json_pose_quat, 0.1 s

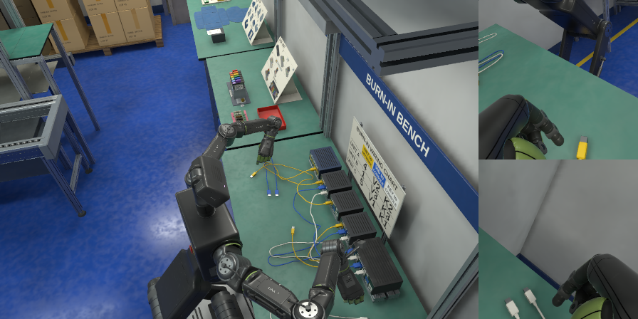R 426 -403 169, 16 0 -99, -1 -100 0, 12, tips 15 28 124, 15 66 126, 6 43 74, -10 40 66, -21 39 60. L 417 460 94, -28 17 -95, 52 86 0, 14, tips 15 -26 125, 15 -67 125, 6 -43 74, -10 -40 66, -21 -39 60. Base. Camera -86 -848 1498, 21 68 -70, 93 -37 -8
{"right": {"position": [0.426, -0.403, 0.169], "rotation": [0.002, -0.997, 0.005, -0.082], "gripper": 0.012, "thumb": [0.015, 0.028, 0.124], "index": [0.015, 0.066, 0.126], "middle": [0.006, 0.043, 0.074], "ring": [-0.010, 0.040, 0.066], "little": [-0.021, 0.039, 0.060]}, "left": {"position": [0.417, 0.460, 0.094], "rotation": [0.158, -0.265, -0.950, -0.044], "gripper": 0.014, "thumb": [0.015, -0.026, 0.125], "index": [0.015, -0.067, 0.125], "middle": [0.006, -0.043, 0.074], "ring": [-0.010, -0.040, 0.066], "little": [-0.021, -0.039, 0.060]}, "base": [0.000, 0.000, 0.000]}

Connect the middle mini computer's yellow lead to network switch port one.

{"right": {"gripper": 0.011, "index": [0.015, 0.065, 0.125], "ring": [-0.010, 0.040, 0.065]}, "left": {"position": [0.416, 0.464, 0.083], "rotation": [0.168, -0.118, -0.978, -0.023], "index": [0.014, -0.067, 0.125], "ring": [-0.010, -0.041, 0.065], "little": [-0.021, -0.039, 0.059]}}
